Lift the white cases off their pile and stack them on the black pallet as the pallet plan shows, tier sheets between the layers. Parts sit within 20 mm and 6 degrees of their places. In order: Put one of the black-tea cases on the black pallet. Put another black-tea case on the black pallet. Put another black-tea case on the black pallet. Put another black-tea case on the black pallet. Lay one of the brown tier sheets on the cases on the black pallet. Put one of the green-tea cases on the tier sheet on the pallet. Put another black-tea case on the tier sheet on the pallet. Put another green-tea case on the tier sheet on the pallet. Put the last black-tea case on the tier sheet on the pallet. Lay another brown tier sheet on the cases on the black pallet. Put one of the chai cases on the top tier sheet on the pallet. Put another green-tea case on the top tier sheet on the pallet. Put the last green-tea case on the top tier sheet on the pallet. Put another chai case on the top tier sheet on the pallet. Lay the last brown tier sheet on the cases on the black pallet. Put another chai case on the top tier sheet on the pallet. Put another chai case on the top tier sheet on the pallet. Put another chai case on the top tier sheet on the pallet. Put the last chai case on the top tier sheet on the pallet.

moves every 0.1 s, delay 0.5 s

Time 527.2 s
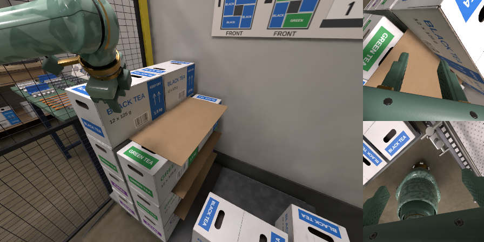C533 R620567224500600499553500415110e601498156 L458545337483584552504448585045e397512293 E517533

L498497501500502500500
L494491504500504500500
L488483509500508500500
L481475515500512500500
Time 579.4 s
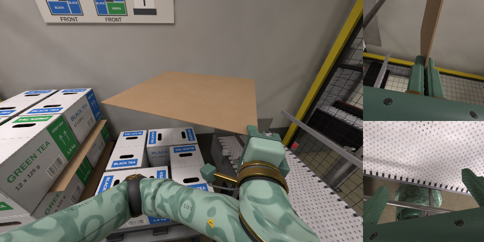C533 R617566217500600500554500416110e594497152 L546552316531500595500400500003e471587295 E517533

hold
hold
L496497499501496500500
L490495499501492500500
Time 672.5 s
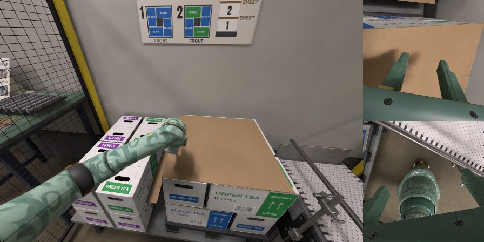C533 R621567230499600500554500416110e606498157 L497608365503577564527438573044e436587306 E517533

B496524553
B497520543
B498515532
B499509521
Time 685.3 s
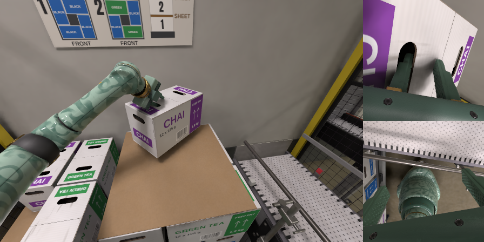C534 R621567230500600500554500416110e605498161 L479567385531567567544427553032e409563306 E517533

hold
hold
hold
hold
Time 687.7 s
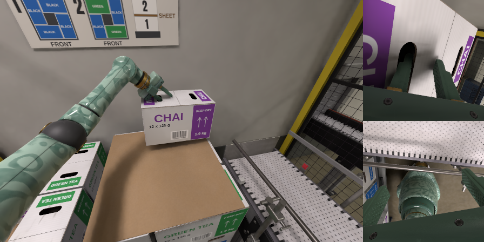C534 R621567230500600500554500416110e605498160 L487570397564569535568428517032e427558314 E517533

hold
L500494497501500494500
L501497498502500493500
L502502498503500493500
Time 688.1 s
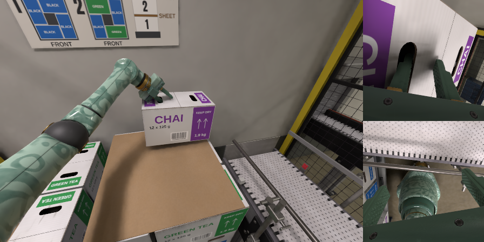C534 R621567230500600500553500416110e605498160 L488571397564569534568429517032e429558315 E517533

L501506498502500494500
L500506497
L500504497
L499502497
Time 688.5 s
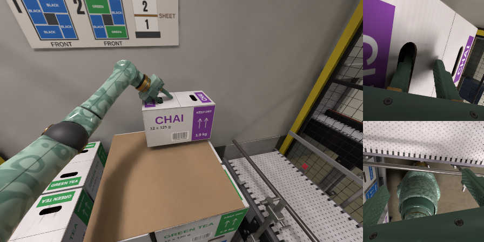C534 R621567230500600500554500416110e605498160 L488572397566567535566427517032e428559314 E517533

L499501497501500496500
L499501497
hold
hold
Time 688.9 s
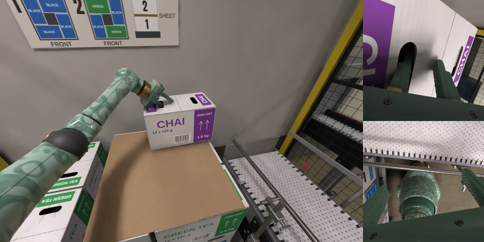C534 R621567230500600500554500416110e605498160 L489577397568564536564424515032e427564313 E517533

L498500498501500495506
hold
hold
hold
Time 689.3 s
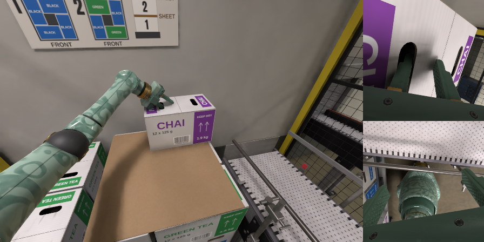C533 R621568230500600500554500416110e605498161 L489578397567565536564425515032e427565313 E517533

hold
L500505499499500503510
L500506499496500508506
L496507498496500511500
L493505497497500512500
L489498494496500514500
L484489491496500516500
L481477489497500511500
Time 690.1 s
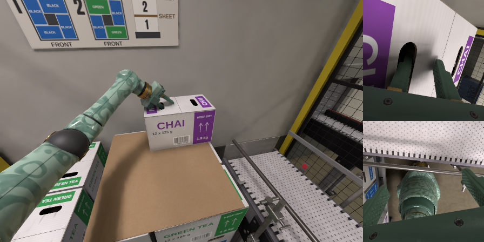C533 R621567230500600500554500416110e605498161 L489578398566567535566427516039e429564314 E517533

L480469487
L485470476499496501500
L490477464499491499500
L495487453498488499500
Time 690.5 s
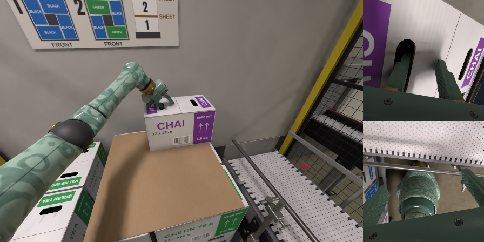C533 R621568230500600500554500416110e605498161 L488578397555577532576438519038e432557316 E517533

L498497448497485498500
L499512449497484498500
L498525453497484498500
L497538461497484498500
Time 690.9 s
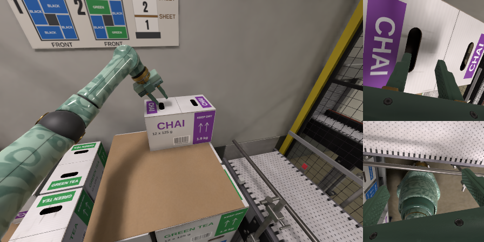C533 R622567230500600500553500416110e605498161 L480567390544585530583449523038e427552316 E517533

L496546469497484498503
L495550476497485498500
L494551481497486498505
L493551485497487499500
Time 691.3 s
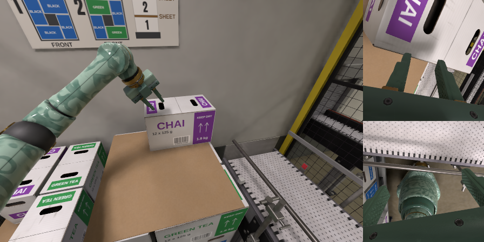C533 R621567230500600500553500416110e605498161 L479565370538584538575448541038e410556309 E517533

L493549488498487499500
L495538491499490499500
L496526495499493499500
L498513498
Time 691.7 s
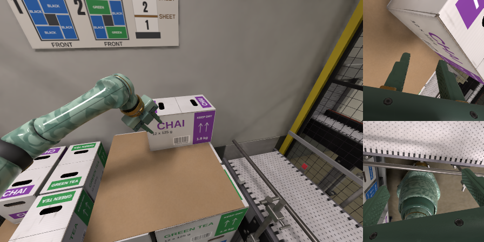C533 R621567230500600500554500416110e605498161 L477583356531584544561447559041e400563302 E517533

hold
hold
hold
hold
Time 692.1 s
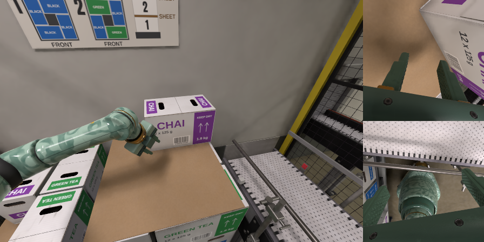C533 R621567230500600500554500416110e605498161 L474602351525585546549448570044e396571296 E517533

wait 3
B498501503
B491502513
B480504528
L499498498 B470507542
B462508554
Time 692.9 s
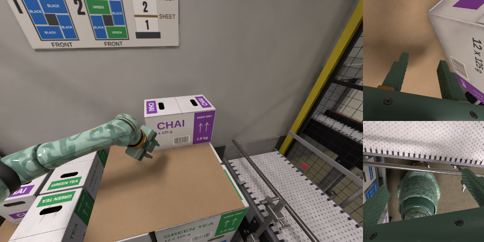C533 R621567230500600500554500416110e605498161 L474607351523585547546448572044e396572295 E517533

B456509563
B451510570
B448510573
B447510574
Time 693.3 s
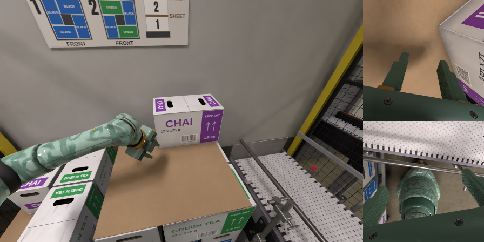C534 R621568230499600500554500416110e605498160 L474607351523586546546448572044e398572298 E517533

B450510570
B455509564
B462508554
B470507543
